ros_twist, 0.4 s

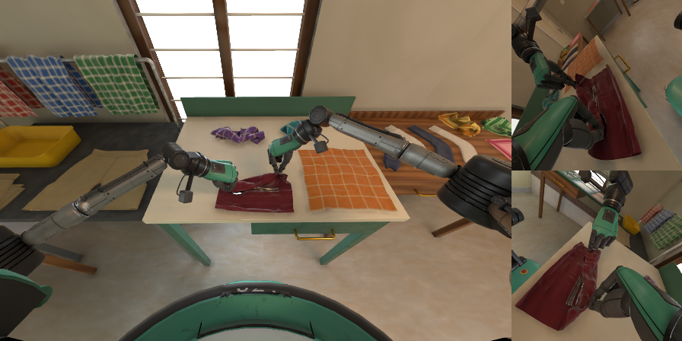R 481 -78 932, -8 0 -100, 4 100 -1, 0, tips 14 39 126, 17 52 126, 6 45 63, -11 43 56, -22 42 51. L 420 94 903, 15 2 -99, -18 98 -1, 0, tips 13 -41 125, 17 -51 125, 6 -45 63, -10 -43 56, -22 -41 51. Base. Head 0 48. Camera 96 0 1393, 64 0 -77, 0 -100 0

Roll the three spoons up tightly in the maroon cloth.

right_twist: {linear: {x: 0.000, y: 0.000, z: 0.000}, angular: {x: 0.00, y: 0.00, z: 0.00}}
right_gripper: {position: 0.001}
right_thumb: {thumb_x: 0.000, thumb_y: 0.000, thumb_z: 0.000}
right_index: {index_x: 0.000, index_y: 0.000, index_z: 0.000}
right_middle: {middle_x: 0.000, middle_y: 0.000, middle_z: 0.000}
right_ring: {ring_x: 0.000, ring_y: 0.000, ring_z: 0.000}
right_little: {little_x: 0.000, little_y: 0.000, little_z: 0.000}
left_twist: {linear: {x: 0.040, y: 0.022, z: -0.013}, angular: {x: 0.00, y: -0.05, z: -0.19}}
left_gripper: {position: 0.000}
left_thumb: {thumb_x: 0.000, thumb_y: 0.000, thumb_z: 0.000}
left_index: {index_x: 0.000, index_y: 0.000, index_z: 0.000}
left_middle: {middle_x: 0.000, middle_y: 0.000, middle_z: 0.000}
left_ring: {ring_x: 0.000, ring_y: 0.000, ring_z: 0.000}
left_little: {little_x: 0.000, little_y: 0.000, little_z: 0.000}
cmd_vel: {linear: {x: 0.000, y: 0.000}, angular: {z: 0.000}}
head: {pan: 0.00, tilt: 0.00}
